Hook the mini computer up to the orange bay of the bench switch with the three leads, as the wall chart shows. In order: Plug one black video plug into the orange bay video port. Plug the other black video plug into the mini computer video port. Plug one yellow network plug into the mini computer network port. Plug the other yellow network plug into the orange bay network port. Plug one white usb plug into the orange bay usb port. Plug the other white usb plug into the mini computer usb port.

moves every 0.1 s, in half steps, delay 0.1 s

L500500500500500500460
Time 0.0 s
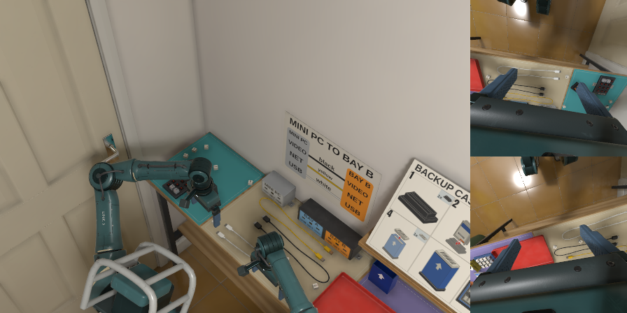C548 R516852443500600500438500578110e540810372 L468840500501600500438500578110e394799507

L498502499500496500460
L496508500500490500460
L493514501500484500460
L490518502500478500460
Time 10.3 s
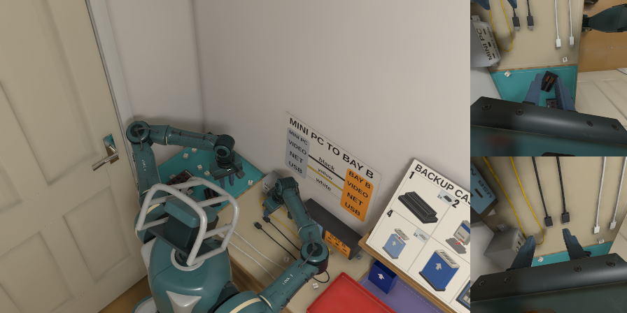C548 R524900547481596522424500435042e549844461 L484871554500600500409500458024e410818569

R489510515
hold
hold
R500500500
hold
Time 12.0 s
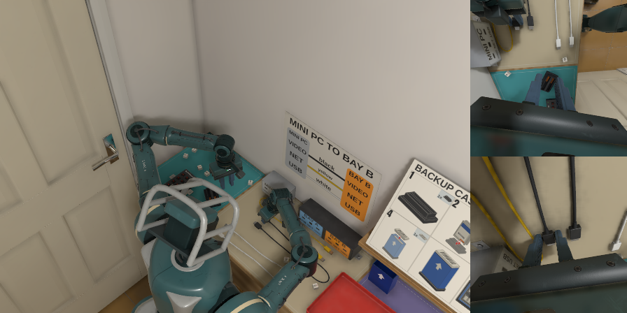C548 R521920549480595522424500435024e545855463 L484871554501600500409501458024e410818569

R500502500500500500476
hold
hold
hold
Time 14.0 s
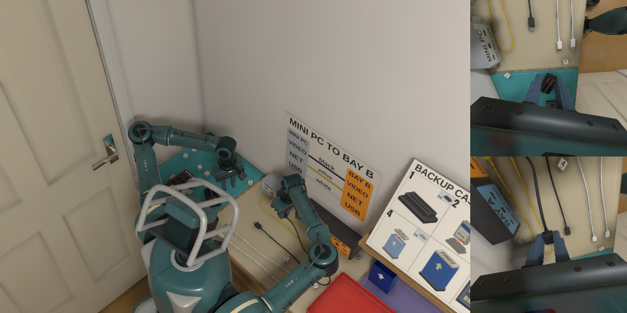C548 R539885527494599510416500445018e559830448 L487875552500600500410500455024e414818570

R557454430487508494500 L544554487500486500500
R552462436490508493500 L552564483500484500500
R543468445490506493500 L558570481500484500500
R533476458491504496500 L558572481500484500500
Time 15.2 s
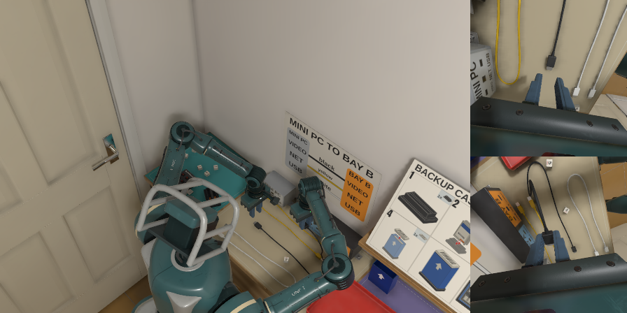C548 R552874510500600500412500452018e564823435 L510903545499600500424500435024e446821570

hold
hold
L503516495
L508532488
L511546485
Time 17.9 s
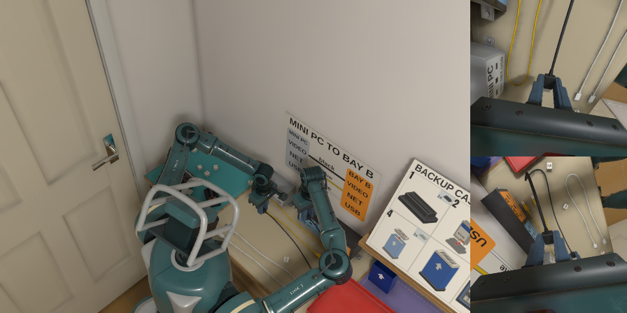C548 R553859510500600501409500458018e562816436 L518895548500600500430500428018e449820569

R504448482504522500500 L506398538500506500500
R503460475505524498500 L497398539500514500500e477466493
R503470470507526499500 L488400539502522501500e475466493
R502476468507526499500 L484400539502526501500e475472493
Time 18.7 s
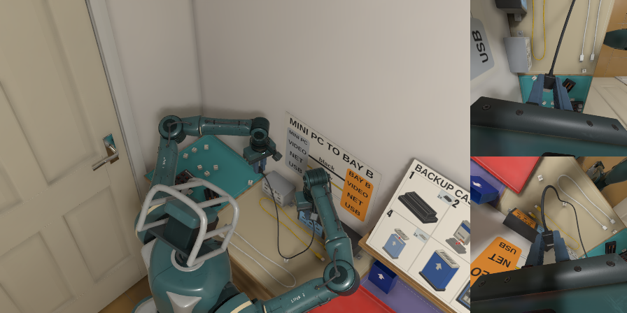C548 R554847498504600509400504494018e564810421 L512855562500600500410500456018e438809567

R499498464506526501500 L469464496500538500500
R501500465506526501500 L467472491500538500500
R501500465505526498500 L466480488500538500500
R502498463505526498500 L465486486500538500500
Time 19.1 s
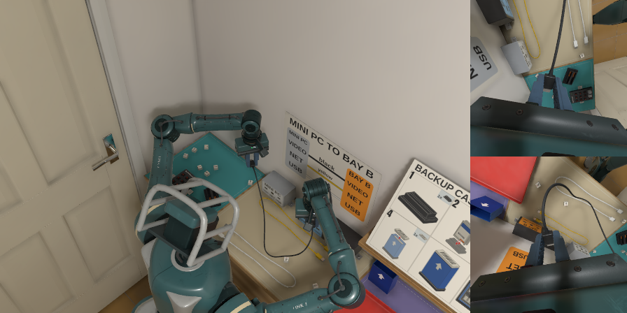C548 R554847491507599513401505514018e566809411 L505849560501600500401501484018e432810568

R500500462505526498500 L464490483499538502500
R502500463507526499500 L465492481499538502500
R502500463507526499500 L464494479500538500500
R501500465506526501500e497496459 L464498477500538500500
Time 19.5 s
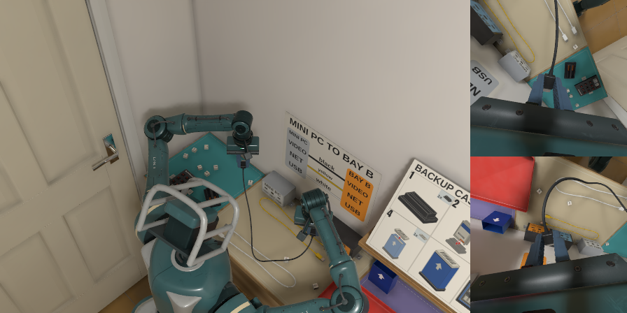C548 R554847483511598517406505533018e566810402 L497847556500600500401500512018e426812569

R503502466504526500500e494494460 L464500477500538500500
R504504467505526498500 L466502478499538502500e474506499
R505506469505526498500 L468504478499538502500e476506500
R509508471507528499500 L471508482500538500500
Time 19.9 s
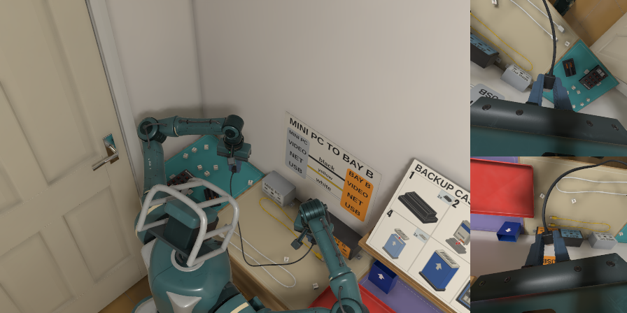C548 R555847476515597518414504551018e565809394 L490848551500600500408500540018e420814569

R515516474507528499500 L474512485500538500500
R517524477507528499500 L478518490499538502500
R521536488504524500500 L492530498499538502500
R523550498504520500500 L507546510500536500500
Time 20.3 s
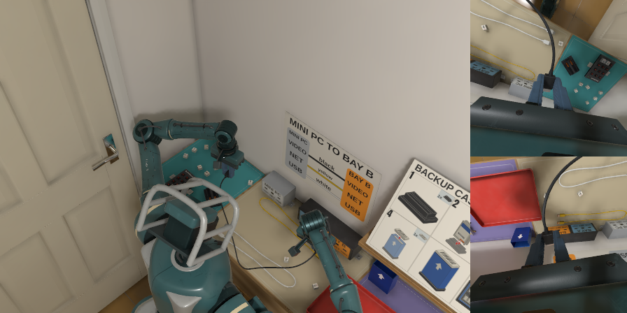C548 R559852471519596520426501567018e565812388 L486852549500600500423500564018e417817570

R523562507503514499500 L528562529500526500500
R522570510503510499500 L548570544500514500500
R516576512 L560574552e538512509
R511582510 L561574553e543510507
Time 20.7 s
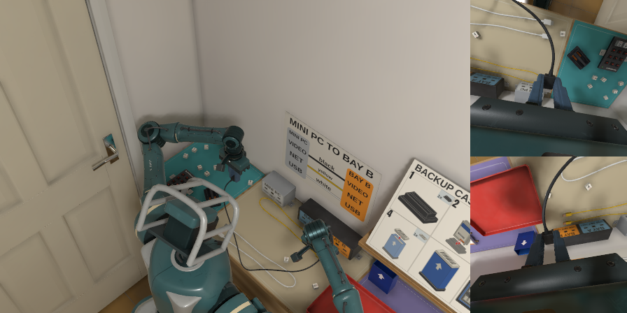C548 R563867473521596520432500573018e568818388 L495866558499600500432500574018e422822572

R510590511e512530512 L557570549e543514507
R515598516e514532518 L550570543e541516506
R518600522e514536526 L547572537
R524596529502502501500 L542574533
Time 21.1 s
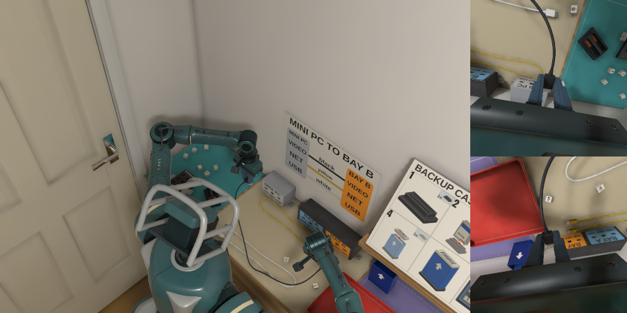C548 R567888476522596520432500573018e571826392 L506881567499600500432500574018e431825573

R534586540 L534576527
R544576552 L528580520
R553558562 L525578514
R555538567e502520567 L521572512
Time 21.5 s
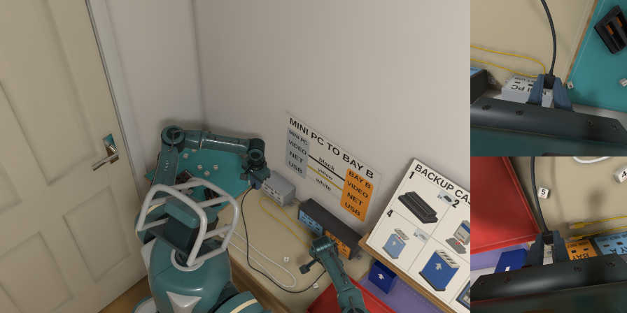C548 R576905486521596520432500574018e573834403 L512898571499600500432500573018e439831574

R542524566e498512565 L515562509
R526520558 L512552508
R517516543 L512538508
R514514526 L509528509e514504498
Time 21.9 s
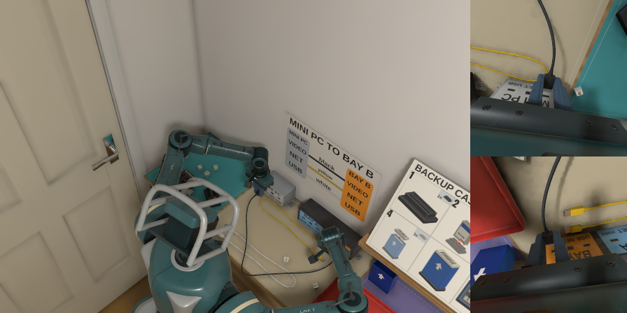C548 R583910498521596520432500574018e573837415 L516910573500600500432500573018e443836574

R510508511 L505514504e507502499
Le504502500
L500500500
hold
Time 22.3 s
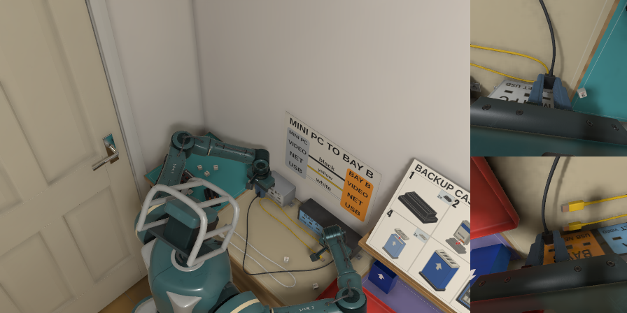C548 R584911500522596520432500574018e572838416 L516911574500600500432500573018e444836574

R500500500
R505500504 L499498506500502500500
R508498506 L501496512497504501500
R509500509 L505498513
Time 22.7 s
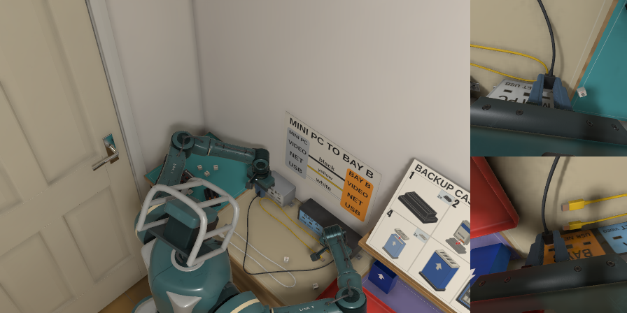C548 R585911501522596520432500574018e572838417 L516911575500600500433500574018e444836574

R510500507498500499500 L508500511500500500500
R512500508 L509500509
R511498510 L509498509
R508500511 L509500509
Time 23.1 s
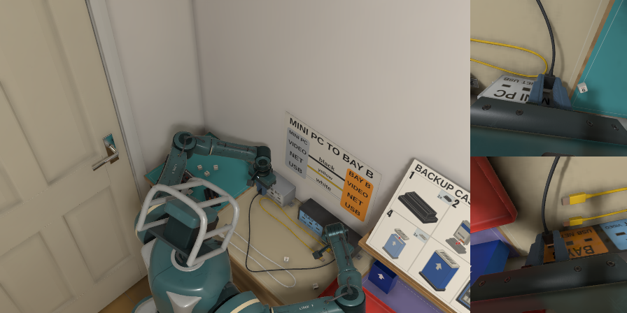C548 R587911502522596519432501574018e572839419 L518911577500600500433500574018e446837573

R509500509 L509500509
R513498510 L511500510
R515500511 L514500513
R516500514 L516500514
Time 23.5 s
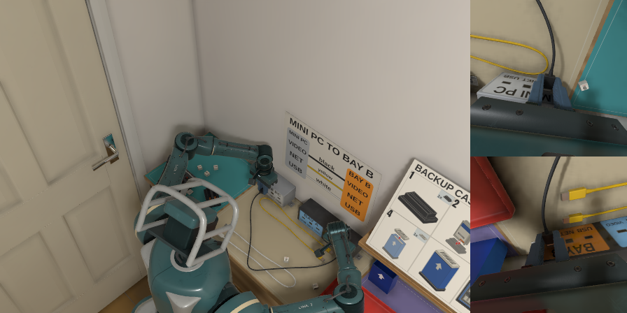C548 R588911503521596518432501574018e572839421 L519911578499600499433500574018e448837573

R517500517 L517500517
hold
hold
R506500505 L507500508
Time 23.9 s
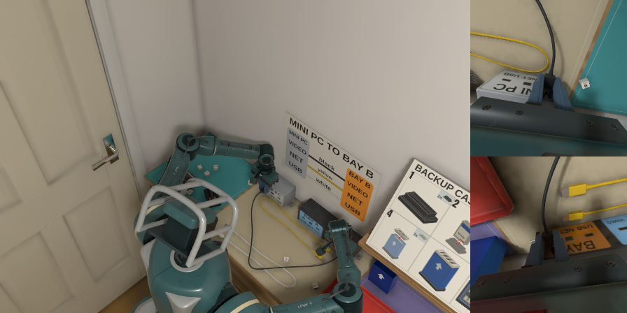C548 R589911504521596518432501574018e571840422 L520911579498600499433500574018e449838573

R504500502 L503500504
R500500500 L500500500
R499498497 L498500499
R497498496
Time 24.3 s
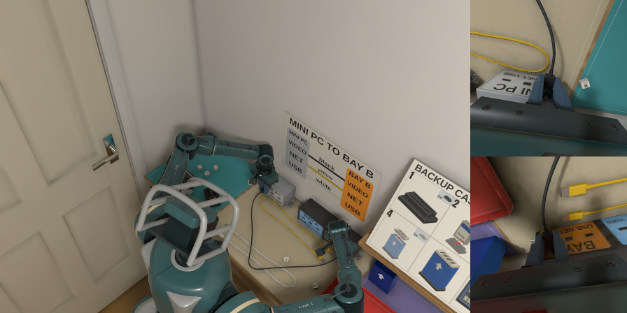C548 R589911504522596519432501574018e572839421 L520911579500600500433500574018e448837573

L498500499
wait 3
R500500500 L500500500
R502500501500500500510 L502500501500500500510
R502500501500500500507 L502500501500500500507
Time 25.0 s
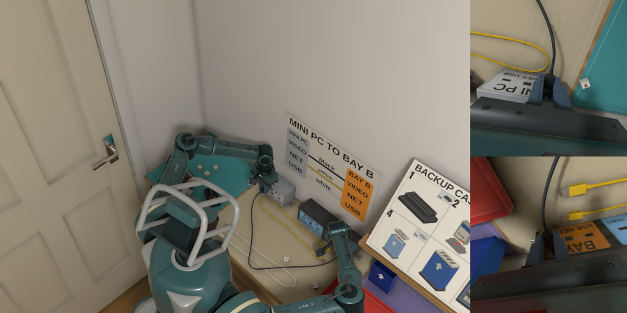C548 R589911504522596520432500574018e572840421 L520911579500600500433500574019e448838573

hold
hold
hold
hold
R498500499 L500498500
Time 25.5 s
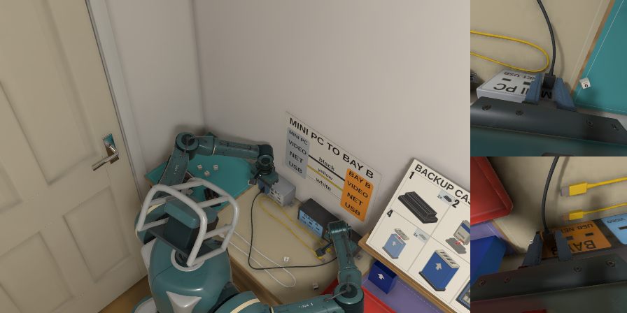C548 R589911504522596520432500574025e572840421 L520911579500600500433500574025e448838573

R492496494 L498488499
R483492483 L497474496
R471492473e503484475 L498458490500504500500e494474499
R462492463e504482467 L504448482500508500495
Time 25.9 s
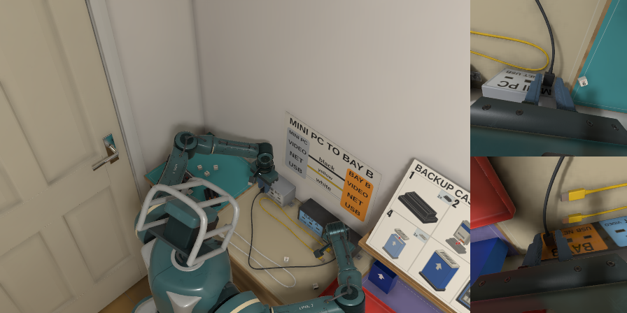C548 R586910501522596520432501574025e572838418 L520906578500600500434500575025e447835573

R451482453500502500500e504478458 L519458469500518500500
R446470446499506502495e503478455 L535476454499530497500
R453472454500518504500e501480465 L544490448499536497500
R468480465498530508500 L547498447499538497500
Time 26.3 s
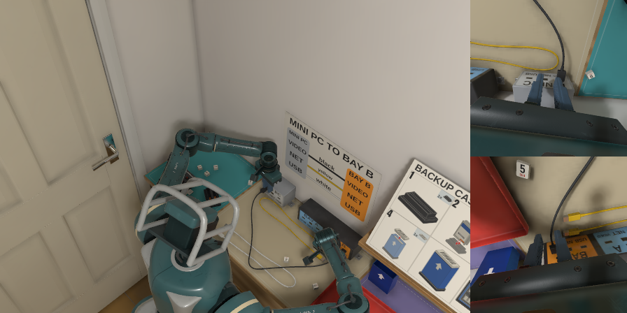C548 R575905491522596519437499578020e573833409 L526900569501600500449501586020e451832571

R479488475498536510500 L550502446499538497500
R482490481498536508500 L548500445499538497500
R484490482498536508500 L548500445499538497500
R485490480499536511500 L548500445500538496500
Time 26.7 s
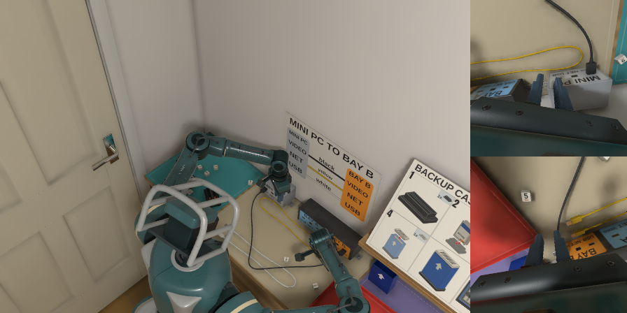C548 R571902487520597512460497592020e573832407 L536900558503600499476502597020e461833568

R487488481500536509500 L548500445500538496500e546496477
R484484482498534508500 L548500445499538497500
R484476482498534508500 L550500446499540497500
R484466482498536508500e497480492 L547500447500538496500
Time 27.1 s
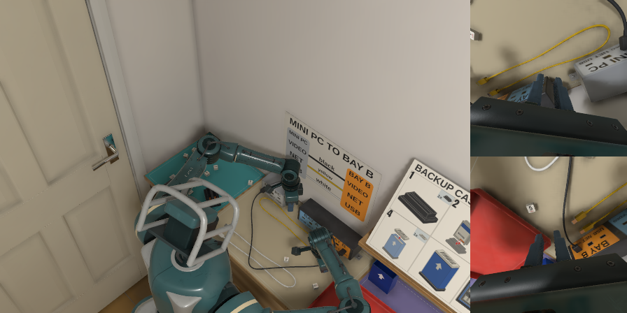C548 R568899482516598507485495599020e573831406 L546900546504600497505503600020e471833562

R484452482498536508500e495472491 L547500447500538496500
R483440483498534508500e494470489 L548498445500538496500
R485436484500534509500e493472486 L548500445501538498500
R486438482500536509500 L548500445501538498500
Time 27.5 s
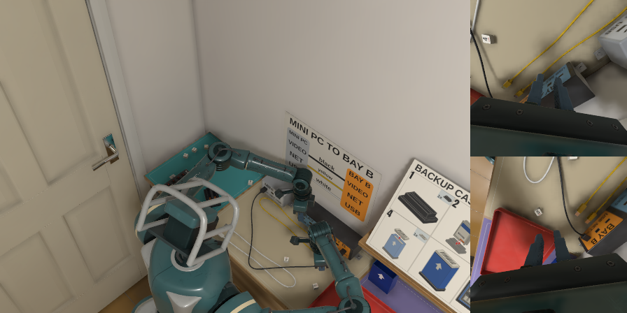C548 R564887479511599503512495599020e571825403 L556900534505600496533502595020e481835555

R484450482498536508500 L548500445500538496500
R484464482498534508500 L547500447500538496500
R483470483498534508500 L546500449499538497500
R485472484498534508500 L547500447499536497500
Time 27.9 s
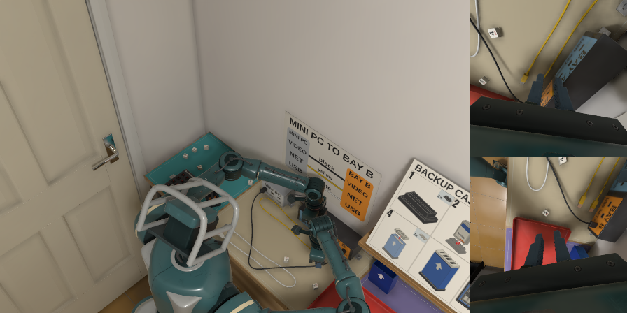C548 R561878475506600501538497593020e570821400 L566900522506600494558502581020e491838545

R487476485498530508500 L540500452500532496500e535506453
R488480488499526506500 L534500461500528496500e532500455
R491484491500520504500 L527500471501522498500e520502463
R494488493500514504500 L520500476501516498500
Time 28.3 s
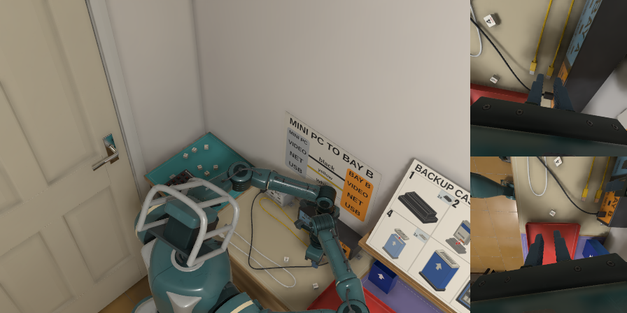C548 R558873472501600500555500583020e570820398 L574900513506600493574500567020e497839535

R497494496 L510500487
hold
L500500500500500500500
hold
L500502500
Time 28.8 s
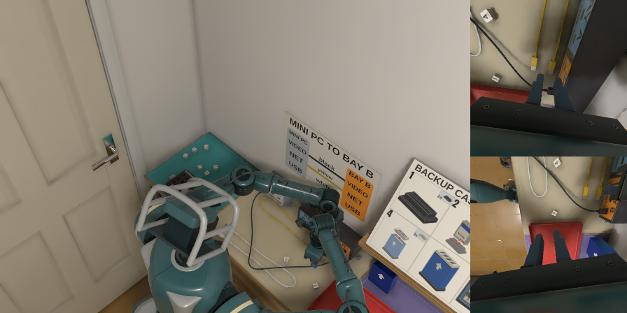C548 R558872472500600500557500582020e569819397 L575900512506600493577500564020e499839533

L502518501
L504538502
L504556502
L504564502
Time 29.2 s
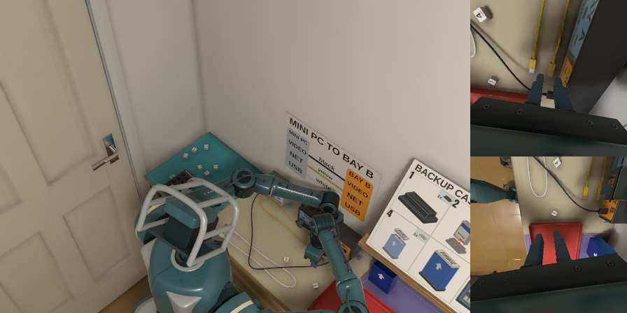C548 R558872472500600500557500582020e569819397 L576907512506600493576500565020e499844532

L504560502
L505552503
L504538502
L502526501
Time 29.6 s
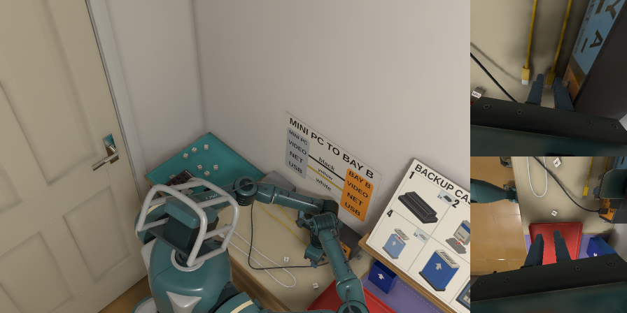C548 R558872472500600500557500582020e570819397 L577917512507600493576500565020e500850529

L498522499500502500480
hold
hold
hold
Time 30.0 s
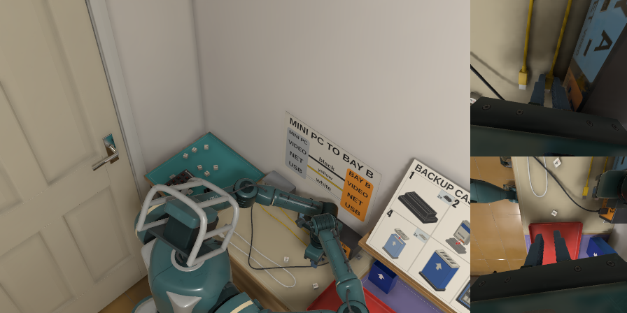C548 R558872472500600500557500582020e569819397 L576919512507600493577499564013e500851529

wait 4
L500498500
L500486500
L499470502500498500500
L491452509e492462523
L482438516499496502500
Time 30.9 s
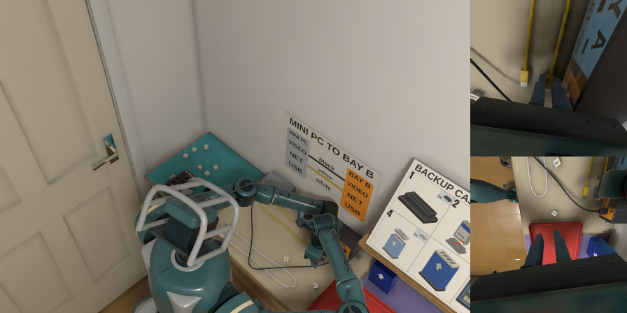C548 R558872472500600500557500582020e569819397 L576915513507600493576500565013e499847532

L468424525501494503500
L457418531503492504500
L447420542503490504500
R501502503 L438424548502490505500
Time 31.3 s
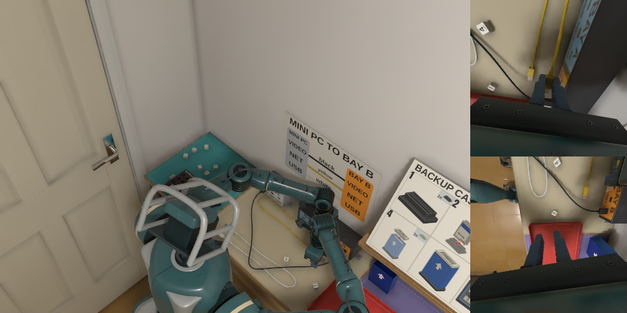C548 R558872472500600500557500582020e569819397 L569899518506600495573499568013e492837543

R505512513500504500500 L432432552504490506500e445452556
R509526524500506500500 L428438555504490506500e438450553
R514542537500510500500 L424446559502490505500
R516556545500512500500 L424452559502490505500
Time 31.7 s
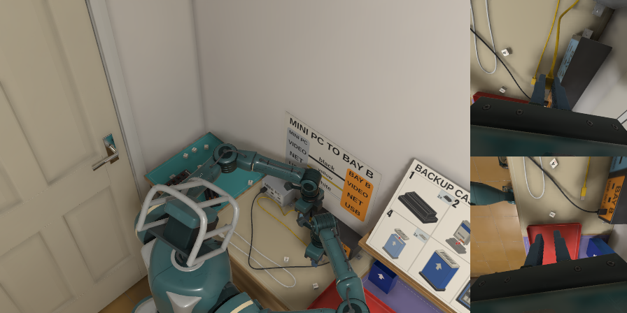C548 R559876475500600500560500580020e570821402 L554885530503600497568500573013e479827555

R516574545500510500500e506524545 L429458553503492504500
R517586543501510498500 L439464546503494504500
R521586550501512498500 L451474539503494504500
R523576559500514500500 L464482530
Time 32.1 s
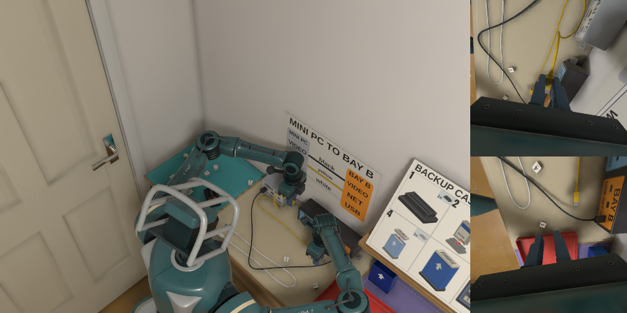C548 R563892485500600499566501575020e572828413 L540876541501600499564500577013e466823563

R523558564500516500500 L480490515501498503500
R523540559501516498500
R521522550503512499500
R515508538502510501500
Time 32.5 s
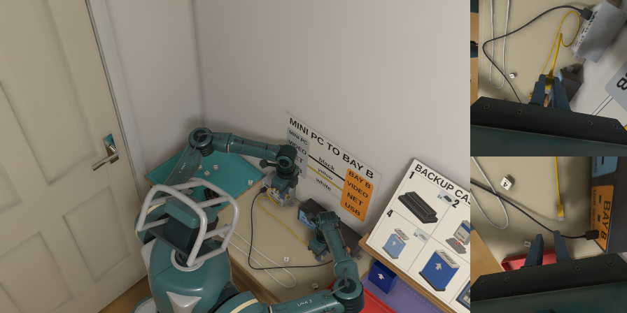C548 R568904498500600499574501567020e570834425 L536874543500600500563500578013e464823564

R509500524
hold
R500500500501500498500
hold
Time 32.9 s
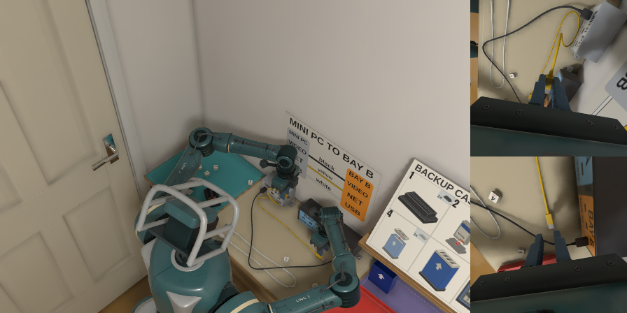C548 R570904502499600500577501564020e569835428 L536875543500600500563500578013e464823564

hold
R497514507e497502512
R496530514e494510522
R494544517
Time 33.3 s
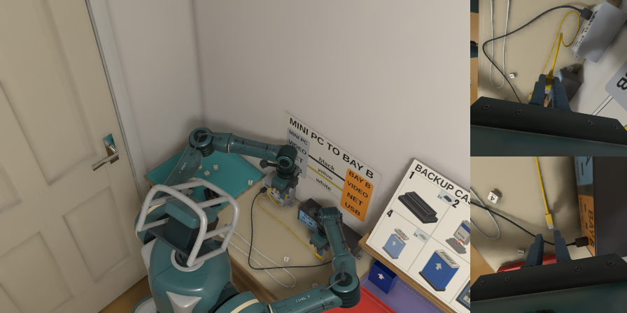C548 R569906503500600500577500564020e569836430 L536875543500600500563500578013e464823564

R494548517
R495548511
R497542505
R499532502
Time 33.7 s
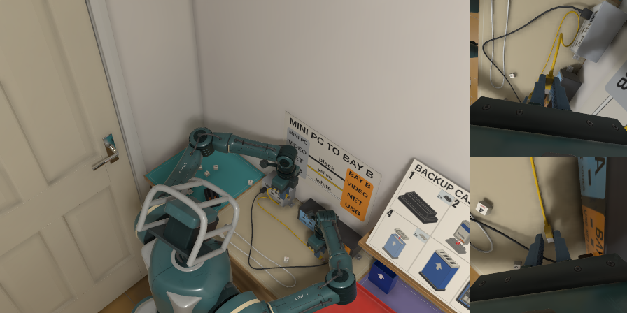C548 R569916506500600500577500564020e568842433 L536875543500600500563500578013e464823564

R500522500
hold
R500504500
hold
